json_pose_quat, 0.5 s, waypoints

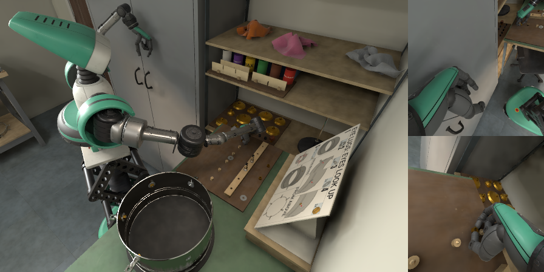R 614 -273 9, 1 -1 -100, 36 93 -1, 2, tips 18 34 106, 18 57 108, 6 44 64, -10 41 57, -21 40 52. L 321 296 335, -29 -20 -94, -94 22 25, 17, tips 15 -25 124, 15 -70 125, 7 -43 74, -10 -40 66, -21 -39 59. Base. Camera 9 -906 833, 37 64 -68, 87 -50 0
{"right": {"position": [0.614, -0.273, 0.009], "rotation": [0.003, 0.186, 0.983, -0.003], "gripper": 0.002, "thumb": [0.018, 0.034, 0.106], "index": [0.018, 0.057, 0.108], "middle": [0.006, 0.044, 0.064], "ring": [-0.010, 0.041, 0.057], "little": [-0.021, 0.040, 0.052]}, "left": {"position": [0.321, 0.296, 0.335], "rotation": [0.178, 0.626, -0.759, -0.017], "gripper": 0.017, "thumb": [0.015, -0.025, 0.124], "index": [0.015, -0.070, 0.125], "middle": [0.007, -0.043, 0.074], "ring": [-0.010, -0.040, 0.066], "little": [-0.021, -0.039, 0.059]}, "base": [0.000, 0.000, 0.000]}

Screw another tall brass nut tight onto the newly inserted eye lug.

{"right": {"position": [0.615, -0.273, 0.028], "gripper": 0.000, "thumb": [0.018, 0.039, 0.104], "index": [0.019, 0.051, 0.105], "middle": [0.006, 0.045, 0.062], "ring": [-0.011, 0.043, 0.056], "little": [-0.021, 0.041, 0.051]}, "left": {"thumb": [0.016, -0.025, 0.124], "middle": [0.007, -0.043, 0.073], "ring": [-0.010, -0.041, 0.065]}}
